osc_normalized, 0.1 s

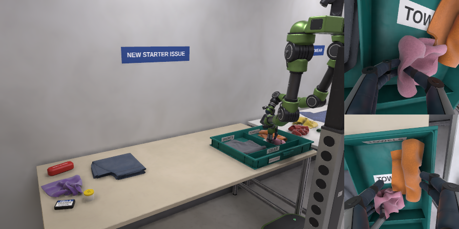R 544 -182 142, 5 -1 -100, 0 -100 1, 76, tips 0 -47 146, 12 46 146, -12 46 147. L 389 -68 49, 2 -26 -97, 8 -96 26, 5, tips 0 12 143, 12 -10 145, -12 -11 145. Base. Camera -822 1582 815, 83 -48 -28, -50 -86 0

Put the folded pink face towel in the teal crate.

[0.000, 0.000, 0.000, 0.000, 0.000, 0.000, -0.21, 0.000, 0.000, 0.000, 0.000, 0.000, 0.000, 0.000, 0.000, 0.000, -0.002, 0.004, 0.005, 0.050, 0.005, -0.001, 1.00, 0.000, 0.000, 0.000, 0.000, 0.000, 0.000, 0.000, 0.000, 0.000, 0.000, 0.000, 0.000]
